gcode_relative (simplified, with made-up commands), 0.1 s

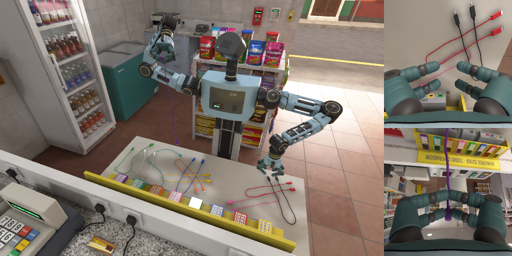R 269 -310 664, 73 13 -67, -17 98 1, 0, tips 19 -4 107, 19 6 107, -19 11 107, -19 -11 107. L 300 299 147, 0 1 -100, 0 100 1, 25, tips 19 21 109, 19 -20 109, -19 -20 109, -19 20 109. Base. Camera 1130 167 1013, -75 -28 -61, -35 94 0

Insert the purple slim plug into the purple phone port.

T1 G91 G1 X-0.4 Y1.4 Z0.4 A0.0 B0.0 C0.0 S0.2
T2 G91 G1 X-0.2 Y0.9 Z-0.2 A0.0 B0.0 C0.0 S24.8
M100 (base) 2.5 -10.8 0.0
